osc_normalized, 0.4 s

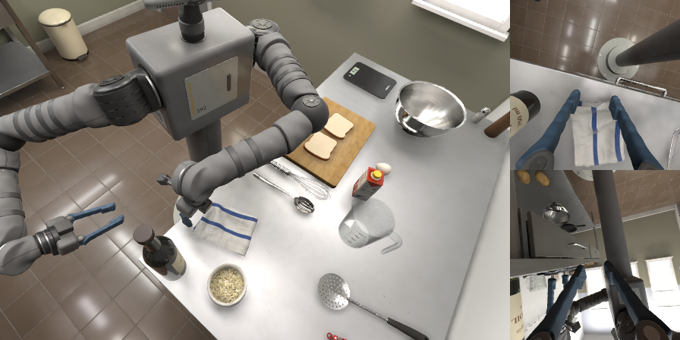R 150 -425 14, -4 92 -38, -100 -4 0, 38. L 312 -229 45, -15 -2 -99, -29 96 2, 61. Camera 630 -335 815, -36 39 -85, 64 76 8

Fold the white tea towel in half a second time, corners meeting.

[0.000, 0.000, 0.000, 0.000, 0.000, 0.000, 0.39, 0.028, 0.021, -0.066, -0.001, -0.001, 0.194, 0.12]
